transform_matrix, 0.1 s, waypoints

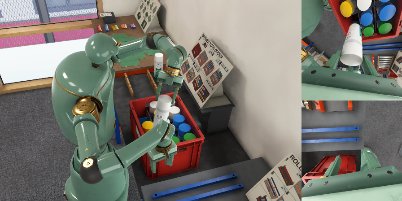R 418 -406 301, 0 -1 -100, -88 -48 0, 68. L 429 -134 442, -22 -43 -88, 96 -24 -12, 63. Base. Camera 387 -1129 1264, -2 77 -64, 100 3 1
right matrix: 0.475 -0.880 0.005 0.418 -0.880 -0.475 -0.008 -0.406 0.010 0.000 -1.000 0.301; gripper: 0.068
left matrix: 0.156 0.963 -0.219 0.429 0.870 -0.239 -0.431 -0.134 -0.468 -0.124 -0.875 0.442; gripper: 0.063
base: 0.000 0.000 0.000

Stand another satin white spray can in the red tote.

right matrix: 0.476 -0.879 0.006 0.418 -0.879 -0.476 0.006 -0.406 -0.002 -0.008 -1.000 0.301
left matrix: 0.122 0.975 -0.188 0.433 0.877 -0.194 -0.439 -0.165 -0.465 -0.111 -0.878 0.441; gripper: 0.053
